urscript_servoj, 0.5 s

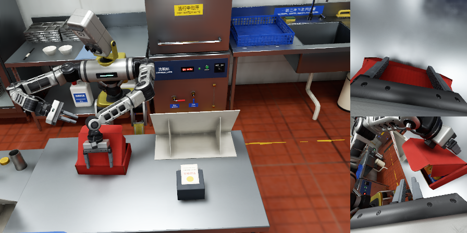R joints 72 67 -64 112 -47 62 -26, 395 -131 1009, -1 86 -51, 88 -23 -41, 16. L joints 97 5 -106 65 -97 69 60, 589 0 877, 37 2 -93, -4 -100 -4, 100. Torso joints 336. Base. Camera 1526 370 1867, -79 0 -61, 3 100 -5
servoj([1.2593, 1.1667, -1.1094, 1.9538, -0.8145, 1.0891, -0.4562]) # right
rq_move(218) # right
servoj([1.6913, 0.0809, -1.8499, 1.1293, -1.6905, 1.2118, 1.0546]) # left
rq_move(24) # left
set_torso([0.336])
set_base([0.000, 0.000, 0.0000])

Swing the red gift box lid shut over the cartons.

servoj([1.4370, 1.0285, -1.1542, 1.9829, -1.0351, 1.1566, -0.4539]) # right
servoj([1.6643, 0.0977, -1.8470, 1.1369, -1.6727, 1.1912, 1.0701]) # left
rq_move(22) # left
set_torso([0.331])
set_base([0.000, 0.000, 0.0004])
